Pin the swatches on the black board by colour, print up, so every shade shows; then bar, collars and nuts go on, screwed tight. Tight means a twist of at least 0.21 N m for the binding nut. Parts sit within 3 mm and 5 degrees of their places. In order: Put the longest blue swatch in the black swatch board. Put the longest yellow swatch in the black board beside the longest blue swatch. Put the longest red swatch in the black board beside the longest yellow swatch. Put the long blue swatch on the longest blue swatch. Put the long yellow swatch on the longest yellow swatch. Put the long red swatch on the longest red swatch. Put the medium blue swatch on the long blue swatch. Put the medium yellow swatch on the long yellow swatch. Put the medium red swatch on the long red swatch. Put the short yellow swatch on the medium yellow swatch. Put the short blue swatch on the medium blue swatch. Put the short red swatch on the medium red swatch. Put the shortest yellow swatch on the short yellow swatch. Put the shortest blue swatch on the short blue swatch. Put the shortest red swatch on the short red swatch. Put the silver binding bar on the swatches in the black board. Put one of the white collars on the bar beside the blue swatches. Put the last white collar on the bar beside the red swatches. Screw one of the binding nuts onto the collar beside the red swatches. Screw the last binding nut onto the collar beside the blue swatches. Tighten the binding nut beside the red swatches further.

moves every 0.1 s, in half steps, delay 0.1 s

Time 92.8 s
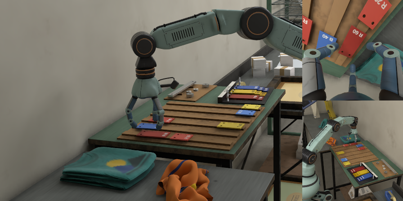C516 R487631632500600501459501409078t500453646i541523646m460524646e573560639

R500508502
hold
hold
hold
hold
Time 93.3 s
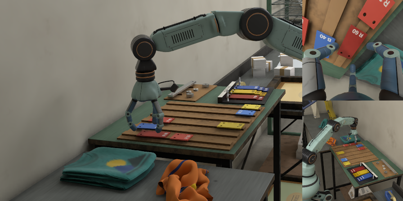C516 R486633632499600501459500409078t500453646i541523646m460524646e573560639

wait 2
R502508498498498500500
R504518498498496500500
R502524498
R502528500500498500500
